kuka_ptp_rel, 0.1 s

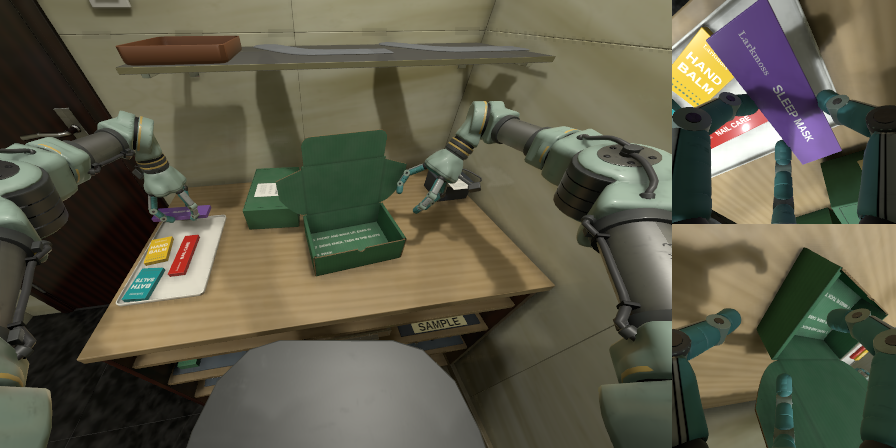R joints 99 30 -107 45 -79 108 51, 614 -219 129, -16 49 -86, -25 82 51, 86, tips 0 -51 146, 44 26 146, -44 25 146. L joints 99 40 -112 44 -105 101 -21, 620 452 79, 0 0 -100, 99 15 0, 58, tips 0 41 147, 29 -17 146, -30 -18 146. Torso joints 257. Base. Head 0 43. Camera 110 1 517, 73 0 -69, 0 -100 0

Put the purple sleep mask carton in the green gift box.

R: PTP_REL {A1 0.01, A2 0.05, A3 0.01, A4 0.08, A5 0.00, A6 -0.03, A7 0.04}
R: GRIP(86.1)
L: PTP_REL {A1 1.96, A2 0.04, A3 -0.63, A4 0.67, A5 -0.37, A6 1.80, A7 -0.36}
L: GRIP(42.7)
L: SET_index({index_x 1.2, index_y -0.2, index_z 0.8})
L: SET_middle({middle_x -2.0, middle_y 0.9, middle_z -0.2})
